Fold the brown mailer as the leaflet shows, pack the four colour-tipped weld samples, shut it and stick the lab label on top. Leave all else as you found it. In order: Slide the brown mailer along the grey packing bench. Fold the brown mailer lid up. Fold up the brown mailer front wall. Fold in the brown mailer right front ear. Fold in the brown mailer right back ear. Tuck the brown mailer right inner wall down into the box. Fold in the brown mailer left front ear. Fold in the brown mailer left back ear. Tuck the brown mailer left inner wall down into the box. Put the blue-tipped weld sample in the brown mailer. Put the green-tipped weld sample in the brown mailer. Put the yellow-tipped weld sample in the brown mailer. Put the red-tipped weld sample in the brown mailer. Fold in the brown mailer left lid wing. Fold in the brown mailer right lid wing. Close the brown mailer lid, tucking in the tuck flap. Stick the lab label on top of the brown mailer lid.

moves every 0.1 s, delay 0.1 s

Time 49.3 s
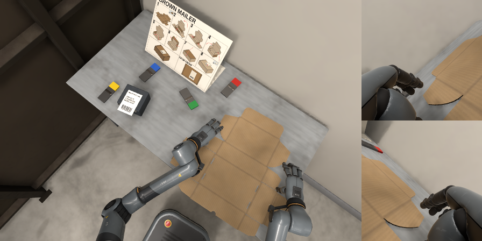C572 R616743261511593534530464588096t520490623i529606623m506607625r482607621e571732145 L538743309529592528435540436096t520511623i529394623m506393625r482393621e439730227

R513490494498490499500 L509489458498492502500
R517497492497487500500 L509489454498491502500
R519501490496485500500 L509491452497490502500
R520503489496483500500 L509492451497490502500e509505483
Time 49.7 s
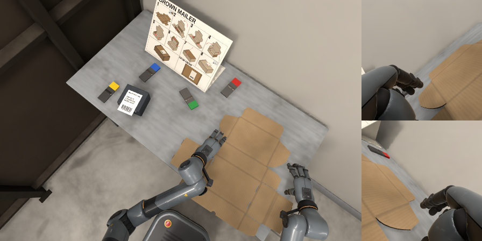C572 R622739258507594532514467593096t517487622i529606623m506607625r482607621e583726142 L541738291524593528442537427096t517513622i529394623m506393625r482393621e445735214

R521504489497483500500 L510495451497490502500e502501496
R520505489497484500500 L510499452497490502500e502500500
R520505489496484500500 L510503451497491502500e505500502
R521504489496483500500 L510506451497491503500e508499504
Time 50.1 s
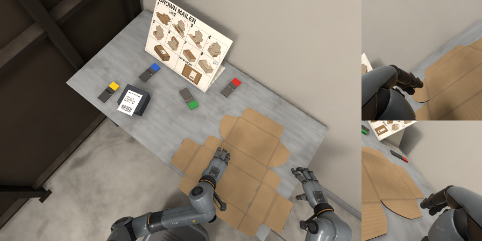C572 R630741253500596528490472595096t517487622i529606623m506607625r482607621e594718141 L545736270518595527454532418096t517513622i529394623m506393625r482393621e446735213

R521504490496484500500 L510509451497490503500e512499504
R521504489496484500500 L511510451496490502500e516499504
R521504489496484500500 L511510451496491502500e520501495
R520503490497485500500 L509509455497491503500e522502485
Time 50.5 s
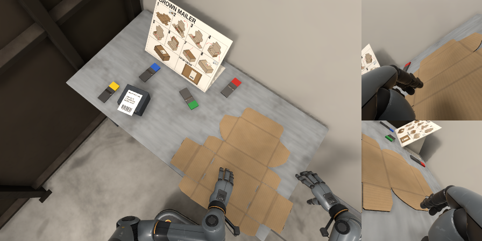C572 R639743248493597522467477591096t517487622i529606623m506607625r482607621e602710147 L548740249511596525465527410096t517513622i529394623m506393625r482393621e452735212

R511502494498490500500 L506505471
R504500497
L499501499499500500500
hold
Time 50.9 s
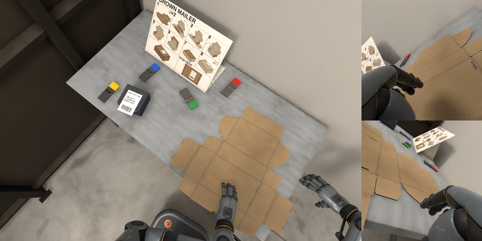C572 R643743245491598519456479587096t517487622i529606623m506607625r482607621e604706150 L550742238507597524471525408096t517513622i529394623m506393625r482393621e456735209

hold
R500501500
hold
hold
